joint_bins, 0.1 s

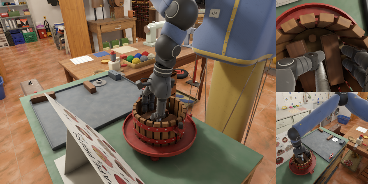R joints 111 -3 -120 90 -68 15 -70, 757 146 110, 9 -14 -99, -34 -94 10, 36, tips 0 -5 174, 15 50 179, -15 57 179. Torso joints 727. Base. Camera 1109 562 520, -50 -72 -49, -81 59 -4

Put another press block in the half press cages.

131 129 130 129 126 131 127 65 128 127 128 128 128 128 128 128 128 128 128 128 128
